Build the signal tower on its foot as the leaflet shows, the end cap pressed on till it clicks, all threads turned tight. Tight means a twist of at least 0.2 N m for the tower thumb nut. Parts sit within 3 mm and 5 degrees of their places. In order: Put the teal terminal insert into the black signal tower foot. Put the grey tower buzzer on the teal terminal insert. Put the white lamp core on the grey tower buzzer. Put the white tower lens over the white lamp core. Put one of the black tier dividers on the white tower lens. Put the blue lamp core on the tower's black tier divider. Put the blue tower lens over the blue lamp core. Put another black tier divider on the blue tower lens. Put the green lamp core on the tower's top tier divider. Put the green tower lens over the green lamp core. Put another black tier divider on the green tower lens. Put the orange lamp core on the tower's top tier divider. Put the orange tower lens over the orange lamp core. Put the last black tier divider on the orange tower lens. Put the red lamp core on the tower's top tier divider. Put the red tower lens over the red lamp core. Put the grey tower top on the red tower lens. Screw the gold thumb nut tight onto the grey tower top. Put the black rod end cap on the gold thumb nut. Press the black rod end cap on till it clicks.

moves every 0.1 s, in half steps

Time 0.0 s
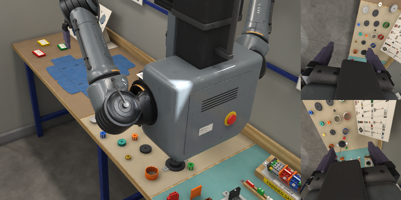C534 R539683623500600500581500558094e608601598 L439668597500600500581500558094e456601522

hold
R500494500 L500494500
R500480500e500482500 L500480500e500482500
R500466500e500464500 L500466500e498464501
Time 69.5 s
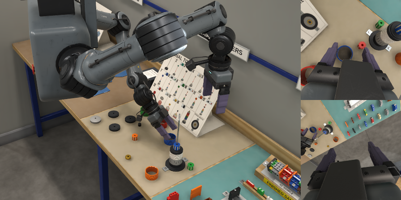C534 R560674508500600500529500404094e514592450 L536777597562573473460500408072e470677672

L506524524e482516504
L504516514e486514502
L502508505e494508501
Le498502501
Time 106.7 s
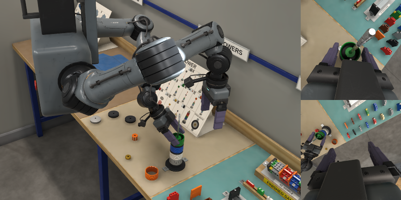C534 R560689508500600500529500404094e514607450 L542756562564573477467500406068e497672650

L488500503500500500505
L472500510
L448502521e485500524
L430504534e477496537
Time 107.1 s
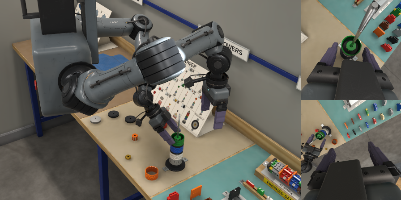C534 R560689508500600500529500404094e514607450 L536756565564573477466500406073e495672653

L424512556e465488553
L430520573e444494571
L441526583e418512587
L447530587e393528594
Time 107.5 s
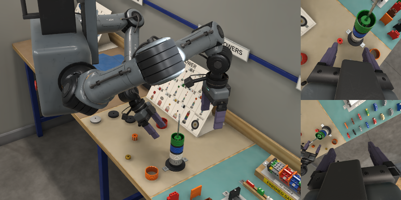C534 R560689508500600500529500404094e514607450 L521760580564574478467500406073e483672669

L451530590e371540589
L453530591e355540578
L453530591e349530563
L453530591499500498500e350516547
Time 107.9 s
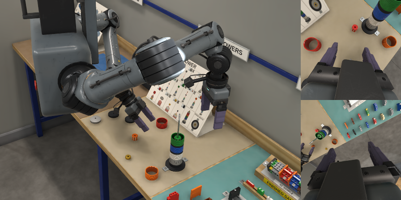C534 R560689508500600500529500404094e514607450 L510767600564574478467500406073e452679686

L453530591e361504532
L451530592e372488522
L452530594e389478512
L453532591
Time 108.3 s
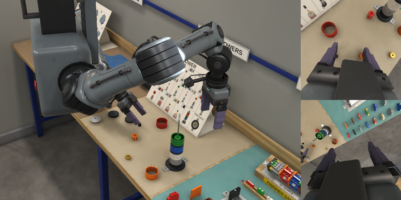C534 R560689508500600500529500404094e514607450 L499773621564573478467500406073e424677691

L456534583
L463534574
L471534557
L479532540
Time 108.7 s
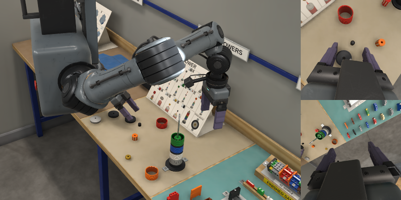C534 R560689508500600500529500404094e514607450 L491781637564573477467500406073e414673692

L487526525
L493518514
L496508506
hold
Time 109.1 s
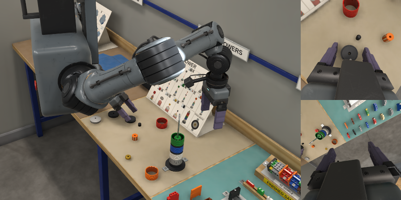C534 R560689508500600500529500404094e514607450 L489785641564573477467500406073e414674691

hold
hold
L500510500
L500520500
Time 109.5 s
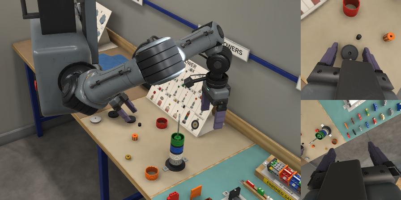C534 R560689508500600500529500404094e514607450 L489786641564573478467500406073e414674691

L499520498
L499514498500500500478
L498510501
hold
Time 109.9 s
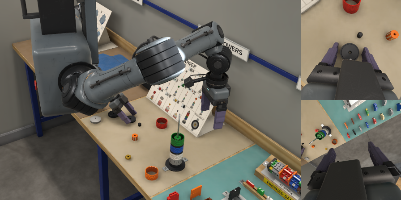C534 R560689508500600500529500404094e514607450 L489789641564573478467500406069e416677691

hold
L502500499
hold
L500500500500500500494
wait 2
L500488500
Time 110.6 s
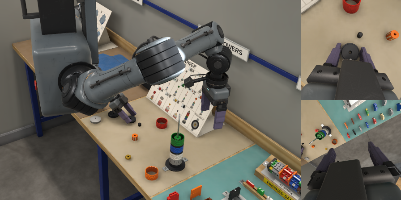C534 R560689508500600500529500404094e514607450 L489789641564573478467500406055e417677691

L502472499
L506450495
L511432484
L524426465
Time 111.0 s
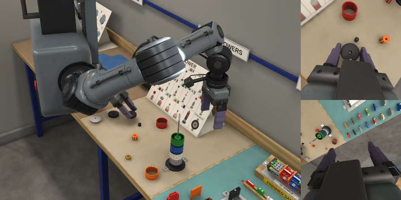C534 R560689508500600500529500404094e514607450 L490779639564573478467500406055e411671692

L537428446
L546430436
L547434433
L547436433
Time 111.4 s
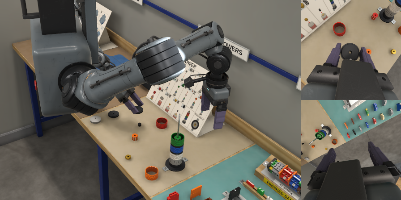C534 R560689508500600500529500404094e514607450 L498765628564573478467500406055e413670692

L547436435
L547434435
L545434434
L546436431
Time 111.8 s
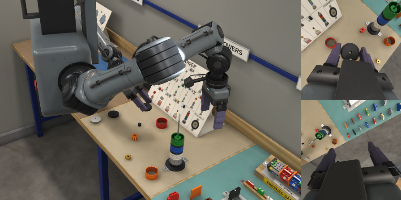C534 R560689508500600500529500404094e514607450 L509749611564573478467500406055e427673692

L547436433e620490488
L547436435e638474475
L547436435
L546436436
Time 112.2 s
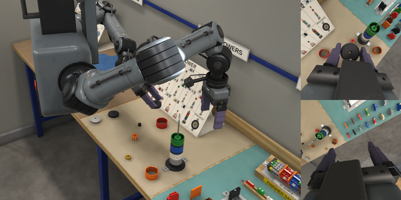C534 R560689508500600500529500404094e514607450 L519734596565573477466500406055e456668687

L546436436
L546438436e618434425
L546442436e597436423
L542456437e577452428
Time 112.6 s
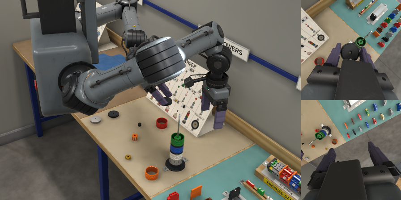C534 R560689508500600500529500404094e514607450 L529721582564573477466500406055e482655671

L539474441
L537488446
L536498449
L532508453
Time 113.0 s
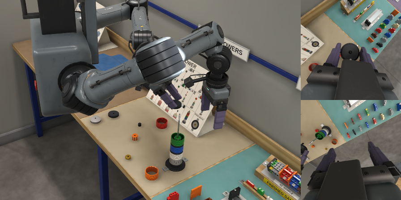C534 R560689508500600500529500404094e514607450 L538717569564573477467500406055e493652658

L526512460
L518510472
L511506484e511500484
Le506494493
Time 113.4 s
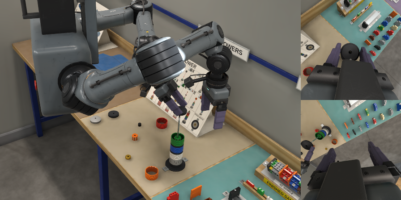C534 R560689508500600500529500404094e514607450 L542719562564573477467500406055e498653651

L502500499
hold
hold
L500506500
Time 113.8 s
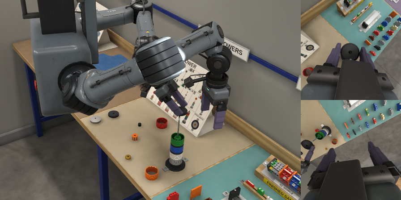C534 R560689508500600500529500404094e514607450 L542719562564573477467500406055e498653651

L498514501
L498518501
L500522500
L500538500
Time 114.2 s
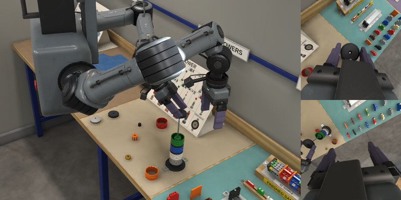C534 R560689508500600500529500404094e514607450 L542723562564573477467500406055e498656651

L500556500
L500572500e496546506
L500580500e493548503
L500572500e494542505
